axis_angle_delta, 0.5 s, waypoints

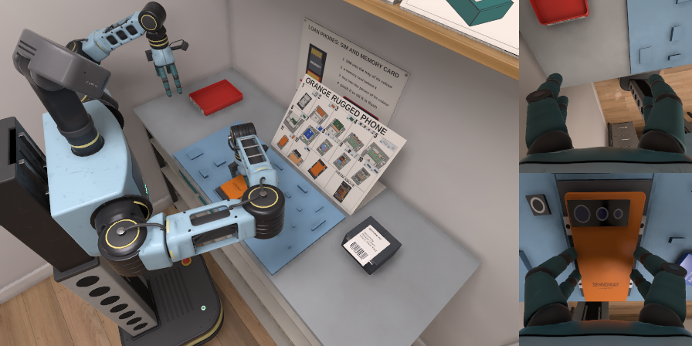R 426 17 43, 0 0 -100, 20 -98 0, 71, tips 19 -43 130, 19 44 131, -19 44 130, -19 -44 131. L 308 392 248, 0 0 -100, 0 -100 0, 112, tips 19 66 131, 19 -66 131, -19 -66 131, -19 66 131. Base. Camera 175 -588 900, 28 56 -78, 90 -44 1

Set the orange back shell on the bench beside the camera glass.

right position: 0.0 0.0 0.6; rotation: 0.12 0.99 -0.11 0.3; gripper: 5.6; thumb: 0.0 3.5 -0.7; index: 0.0 -5.2 -1.7; middle: 0.0 -5.3 -1.8; ring: 0.0 5.2 -1.7
left position: 0.1 0.1 0.0; rotation: 0.85 -0.53 0.00 0.1
base: 0.0 0.0 0.0
